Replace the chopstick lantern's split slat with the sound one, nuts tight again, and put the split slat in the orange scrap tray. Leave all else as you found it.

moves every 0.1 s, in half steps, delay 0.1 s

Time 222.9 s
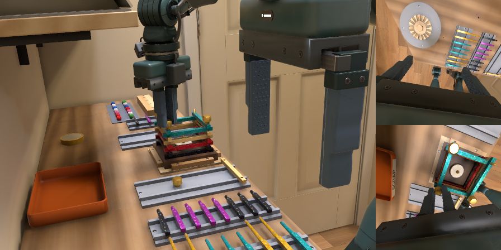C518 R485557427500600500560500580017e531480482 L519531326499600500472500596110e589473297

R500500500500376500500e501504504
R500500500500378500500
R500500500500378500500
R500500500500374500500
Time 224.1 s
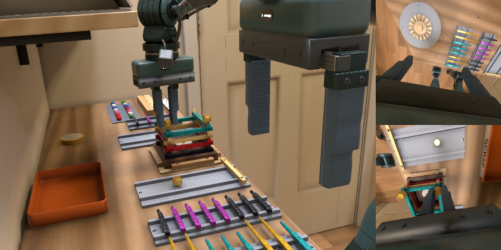C518 R485557428500600500411500454017e530487485 L519531326499600500472500596110e589473297

R500500500500374500500e500500500
R500500500500374500500
R500500500500376500500
R500500500500378500500
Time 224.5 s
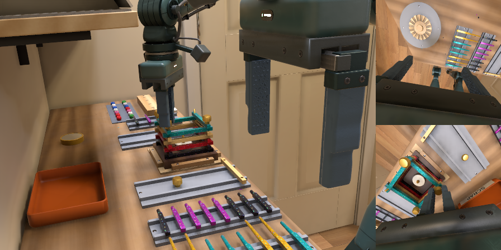C518 R485557428500600500482500402017e530487485 L519531326499600500472500596110e589473297

R500500500500392500510
R500500500500476500500
R500500500500566500500
R500500498500614500500e499490494
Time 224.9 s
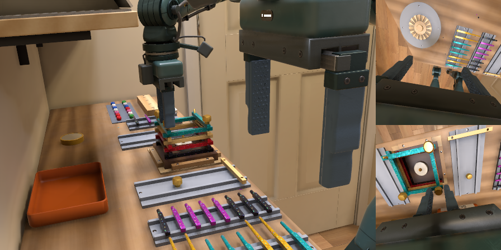C518 R485557428500600500524500403027e530489485 L519531326499600500472500596110e589473297

R500500498500620500500
R500500500500622500500
R500500502500624500500
R500500502500624500500e499490496
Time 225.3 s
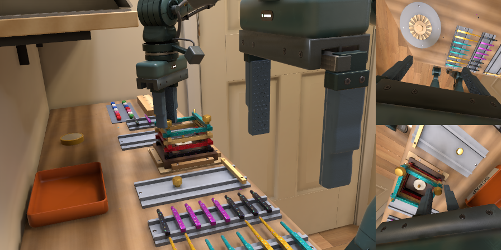C518 R485557427500600500441500419027e530488485 L519531326499600500472500596110e589473297

R500500500500624500500
R500498498500624500500
R500500500500624500500
R500500500500624500500
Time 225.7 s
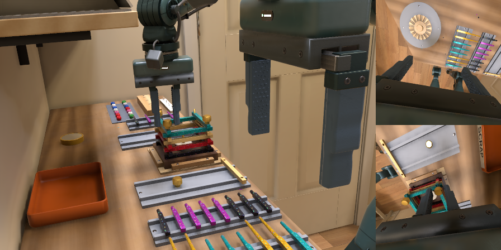C518 R485557427500600500400500497027e530486484 L519531326499600500472500596110e589473297

R500500500500622500500e502486498
R500500500500622502500
R500500500500624502500
R502500500500622500500
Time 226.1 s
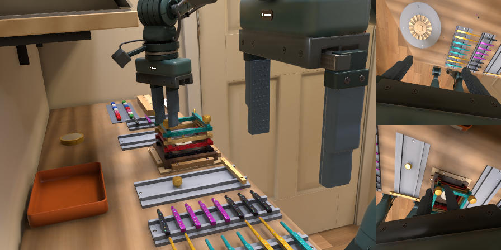C518 R485557427500600500435500576027e531484484 L519531326499600500472500596110e589473297

R500500500500622500500
R500500500500622500500e501486494
R500500500500624500500
R500498500500622500500
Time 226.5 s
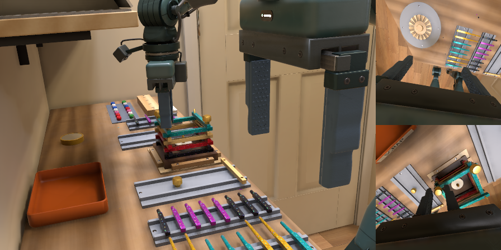C518 R485557427500600500518500598027e531482483 L519531326499600500472500596110e589473297

R500500500500622500500
R500500500500624500500
R500500500500622500500
R500500500500624500500e502482491
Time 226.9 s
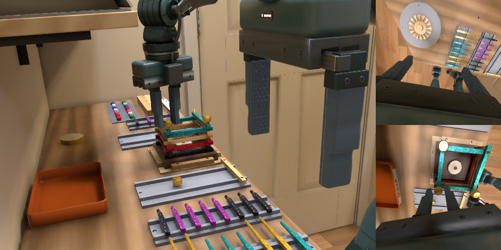C518 R485557427500600500588500548027e531480482 L519531326499600500472500596110e589473297

R500500500500616500484
R500500500500578500500
R500500502500536500500
R500500500500510500500
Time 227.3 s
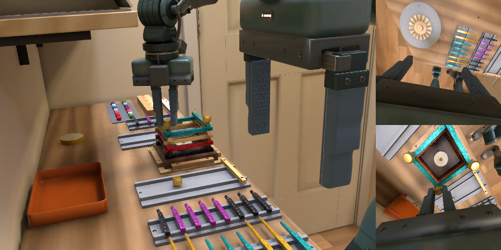C518 R485557427500600500598500482017e531477481 L519531326499600500472500596110e589473297

hold
R500500500500500500492
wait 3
R500500500500450500500
R500500500500400500500
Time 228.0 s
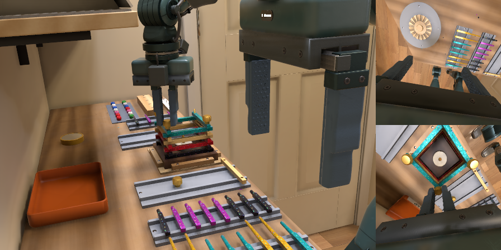C518 R485557427500600500598500483017e531477481 L519531326499600500472500596110e589473297

R500500500500376500500
R500500500500376500500
R500500500500376500500
R500500500500376500500e498508502
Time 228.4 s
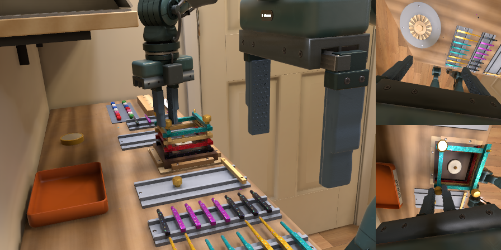C518 R485557427500600500576500565017e531480482 L519531326499600500472500596110e589473297

R500500500500374500500
R500500500500374500500
R500500500500378500500
R500500500500376500500
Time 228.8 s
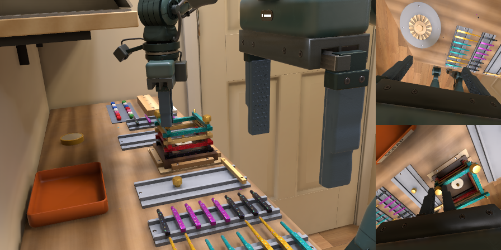C518 R485557427500600500497500600017e531482483 L519531326499600500472500596110e589473297

R500500500500376500500e498508500
R500500498500374500500
R500500498500376500500
R500500500500378500500
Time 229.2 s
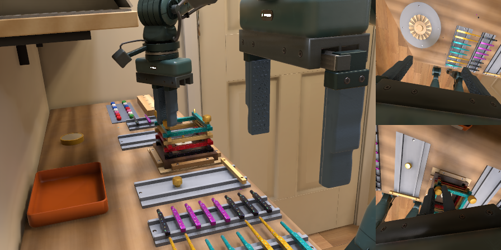C518 R485557427500600500419500559017e531484484 L519531326499600500472500596110e589473297

R500500500500376500500e500504502
R500500500500376500500
R500500498500376500500
R500500498500378500500
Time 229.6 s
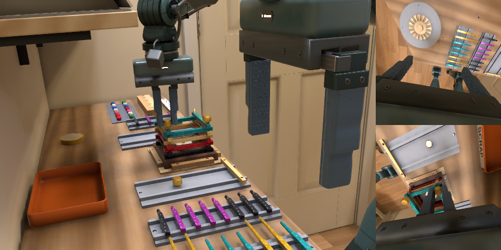C518 R485557428500600500404500474017e531486484 L519531326499600500472500596110e589473297

R500500500500376500500
R502500500500374500500e500502502
R502500500500378500500
R502500498500376500500
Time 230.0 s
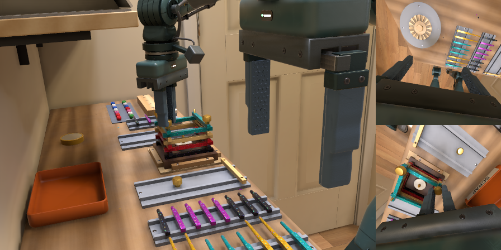C518 R485557428500600500460500408017e530488485 L519531326499600500472500596110e589473297

R502500498500376500500
R500500500500384500500
R500500500500428498500
R500500500500472500500
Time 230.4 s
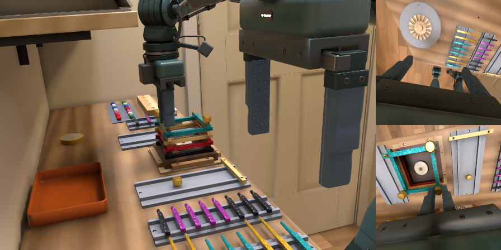C518 R485557427500600500542500409017e530489485 L519531326499600500472500596110e589473297

hold
R500500500500500500500
hold
hold
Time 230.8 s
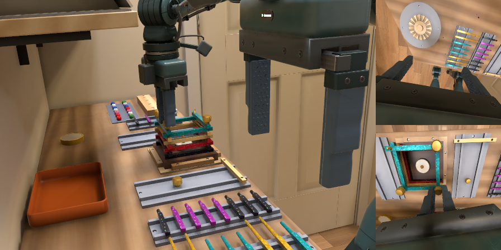C518 R485557427500600500547500411017e530490485 L519531326499600500472500596110e589473297

R500496500
R500494500
hold
hold
hold
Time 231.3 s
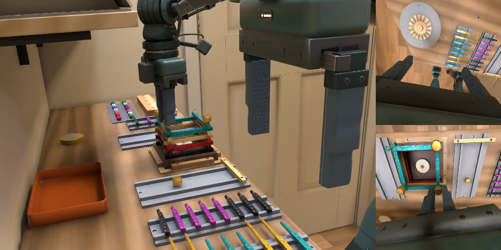C518 R485556427500600500546500411017e530489485 L519531326499600500472500596110e589473297

R502482498500512500500e502482500
R504468491500528500500
R510468478500558500500
R514480469500586500500
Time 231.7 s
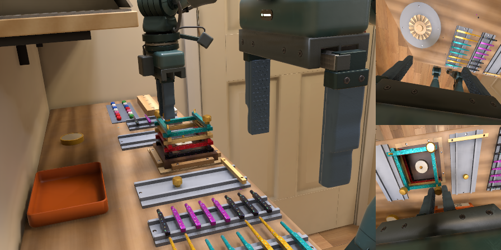C518 R486552426500600500533500406017e531486485 L519531326499600500472500596110e589473297

R517490464500598500500
R519496460500600500500
R519500460500602500500
R519500460500602500500e497488472
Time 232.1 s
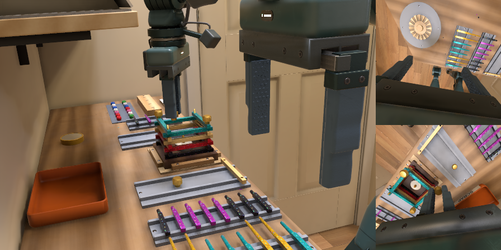C518 R489550418500600500464500407017e530485481 L519531326499600500472500596110e589473297

R519500460500600500500e499484472
R519500460500600500500
R517508462498602500500
R516516466498602500500
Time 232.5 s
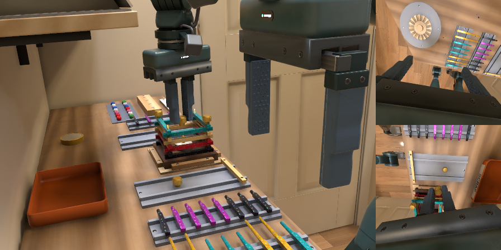C518 R493550410500600500411500455017e529482474 L519531326499600500472500596110e589473297

R512530477500602500500
R506538487500600500500
R501544496500602500500e498508488
R500544500500602500500e498506490
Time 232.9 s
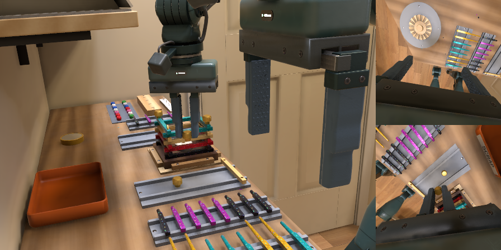C518 R495557405500600500404500527017e528484470 L519531326499600500472500596110e589473297

R500542500500600500500
R502544500500598500500
R500546500500592500500
R500546500500578500500
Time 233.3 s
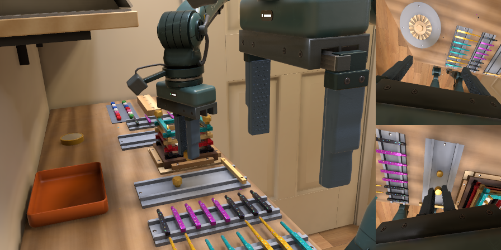C518 R495566405500600500445500584017e528486468 L519531326499600500472500596110e589473297

R500540500500546502500
R500534500
R500520500500502500500
hold
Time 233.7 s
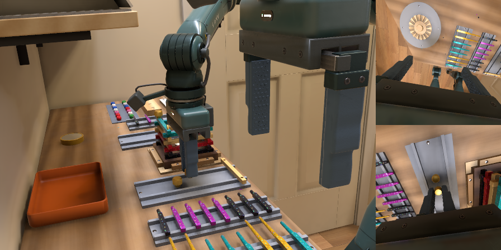C518 R495574405500600500471500596017e527490466 L519531326499600500472500596110e589473297

hold
hold
R500506500
R500514500
R502514500
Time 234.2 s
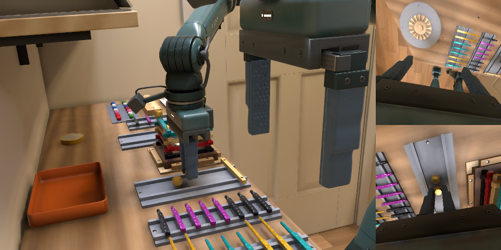C518 R495575405500600500471500596017e527490466 L519531326499600500472500596110e589473297

R500508500
R500504500
R500504500500502500510
hold
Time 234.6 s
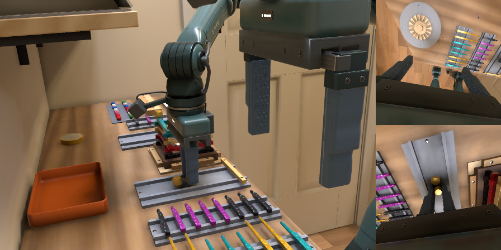C518 R495577405500600500471500596017e527492465 L519531326499600500472500596110e589473297

R500502500500500500500
hold
R500496500
R500476500500504500500
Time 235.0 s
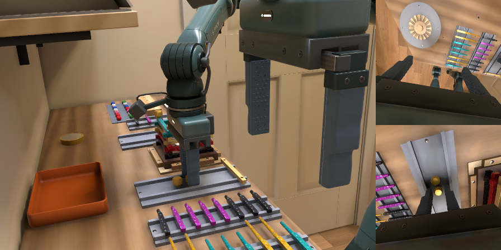C518 R495577405500600500471500596027e527492465 L519531326499600500472500596110e589473297

R498452500500514500500
R498424500500548500500
R500408502500582500500e508440511
R494402511500602500500e513432516
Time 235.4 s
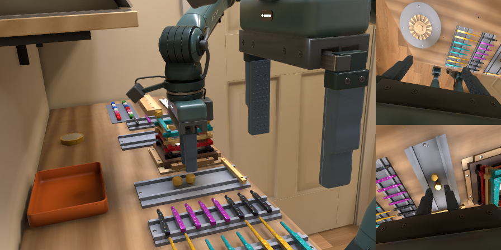C518 R495568405500600500487500599027e528487467 L519531326499600500472500596110e589473297

R489410529500608500500
R477444560502610500500
R468480588502610500500
R461500601500608500500
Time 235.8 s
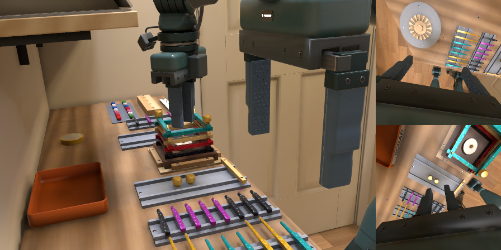C518 R493550412499600500559500581027e530475473 L519531326499600500472500596110e589473297

R459500602500608500500
R461500601500610500500e514510562
R462500597500604500500
R466514586500592500500
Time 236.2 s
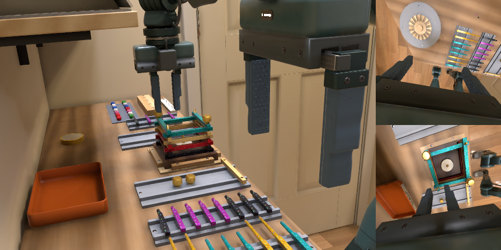C518 R485550433500600500599500514027e533474486 L519531326499600500472500596110e589473297

R473524569500572500500
R485532540500542500500
R495534515
R500522502
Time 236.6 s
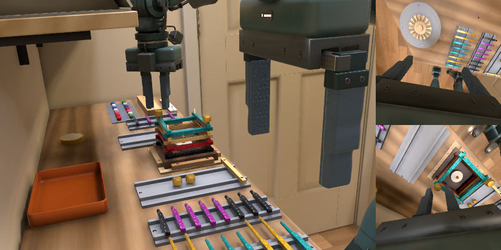C518 R479554447500600500593500463027e535477492 L519531326499600500472500596110e589473297

R500508498
hold
R500500500
R500500500500500500482
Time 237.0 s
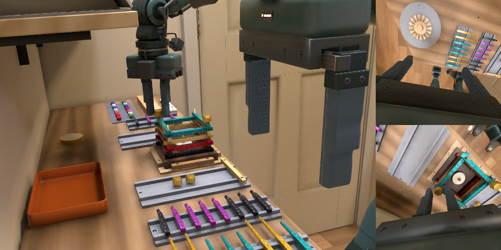C518 R479557448500600500592500462027e534479492 L519531326499600500472500596110e589473297

hold
R502500498500490500500
R500500498500448500500
R500500498500404500500
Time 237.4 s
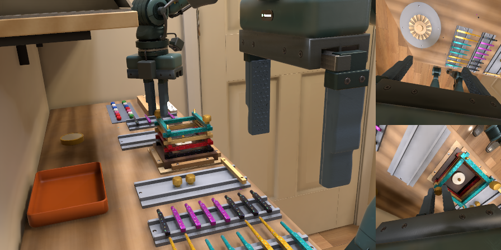C518 R479557448500600500593500464017e534479492 L519531326499600500472500596110e589473297

R500500498500382500500
R500500498500376500500
R502500498500376500500e498508502
R502500498500376500500
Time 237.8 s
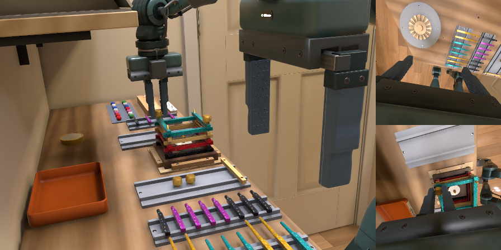C518 R479557448500600500592500540017e534481493 L519531326499600500472500596110e589473297

R502500498500374500500
R502500500500376498500
R502500500500376498500e500506502
R502500500500376498500
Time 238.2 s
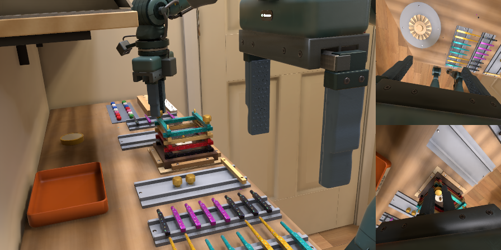C518 R479557448500600500526500597017e534483494 L519531326499600500472500596110e589473297

R502500498500376500500
R500500500500376500500
R500500500500378500500
R500500500500376500500e500502502
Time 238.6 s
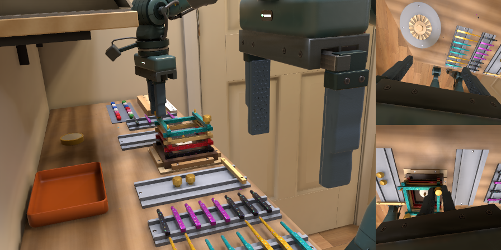C518 R479557448500600500441500580017e534485495 L519531326499600500472500596110e589473297

R500500500500376500500
R500500500500374500500
R500500500500376500500
R500500500500376500500
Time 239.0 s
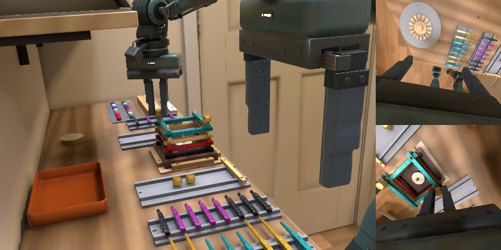C518 R479557448500600500400500503017e534486495 L519531326499600500472500596110e589473297

R500500500500376500500e498504498
R500500500500376500500
R500500500500376500500
R500500500500376500500
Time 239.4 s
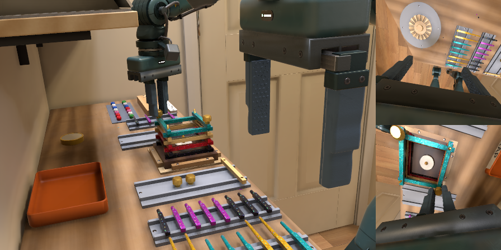C518 R479557448500600500435500424017e534488496 L519531326499600500472500596110e589473297

R500500500500376500500e500502500
R500500498500394500510
R500500498500476500500
R500500500502566500500
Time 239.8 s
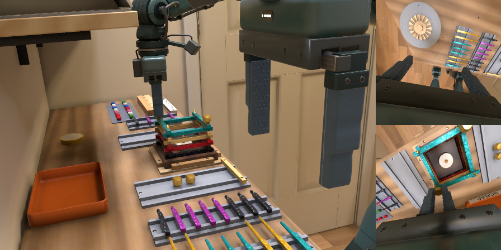C518 R479557448500600500516500401021e534489496 L519531326499600500472500596110e589473297

R500500502502614500500
R500500500500622500500e499488496
R500500500500626500500
R498500500500626502500
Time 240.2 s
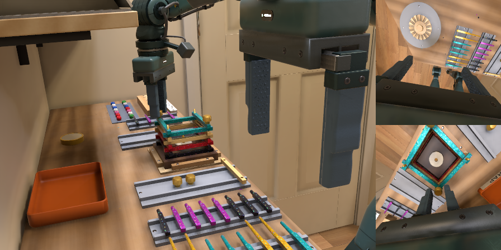C518 R479557447500600500454500411027e534488495 L519531326499600500472500596110e589473297

R500500500500622502500
R500500500500624500500
R500500500500622500500
R500500500500622500500e502490500
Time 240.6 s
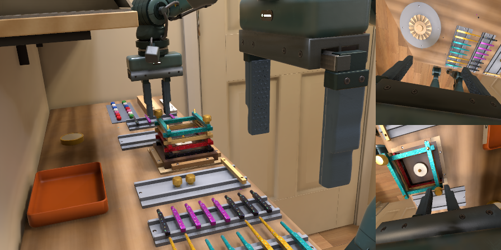C518 R479557448500600500402500482027e534487495 L519531326499600500472500596110e589473297

R500500500500624502500
R500500500500624502500
R500500500500622500500
R500500500498622500500e499488496
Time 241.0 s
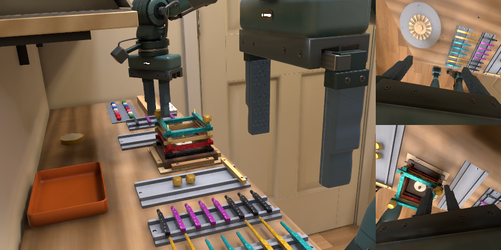C518 R479557448500600500424500565027e534485495 L519531326499600500472500596110e589473297

R500500500500624500500
R500498500500624500500
R500500500500624500500
R500500500500624500500
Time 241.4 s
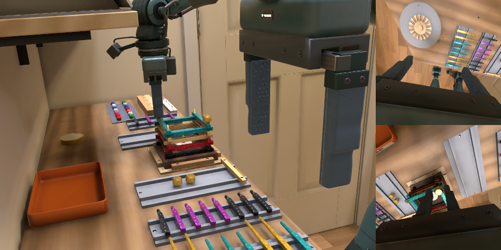C518 R479557447500600500503500600027e534483494 L519531326499600500472500596110e589473297

R500500500500622500500
R500500500500624500500e501484494
R500500500500622500500
R500500500502624500500
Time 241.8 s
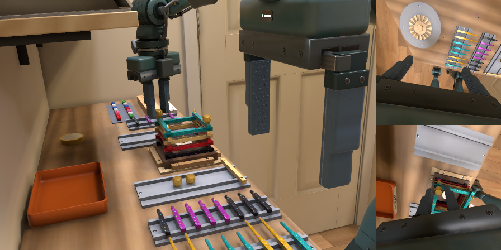C518 R479557447500600499580500561027e534481493 L519531326499600500472500596110e589473297

R500500500502622500500
R500500502500616500484
R500500500500576500500
R500500500500536500500
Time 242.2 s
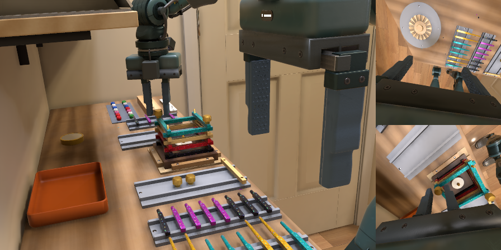C518 R479557447500600500597500478023e534479492 L519531326499600500472500596110e589473297

hold
hold
R500500500500500500493
hold
R500500500500492500500
